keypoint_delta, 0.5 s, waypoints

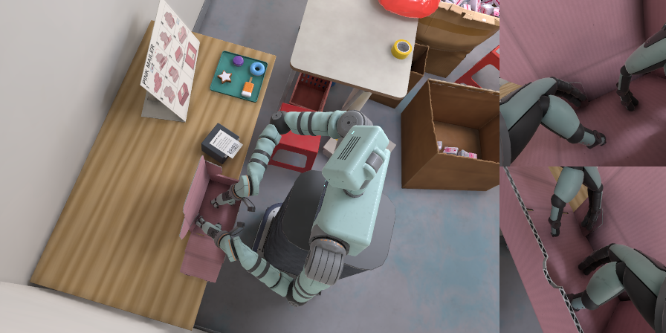R 28 1563 418, 5 100 1, -99 5 -15, 47, tips 13 10 104, 17 69 106, 3 69 105. L -27 1549 345, -3 86 50, 95 18 -26, 59, tips 13 -3 105, 18 -75 106, 3 -74 105. Base. Camera 2380, 8 93 35, 100 -8 0

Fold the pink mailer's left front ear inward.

R497513500513496502505502501t500499500i502503501m499504501 L518494396503503496512481531t501499500i500500500m501497500 B500500500
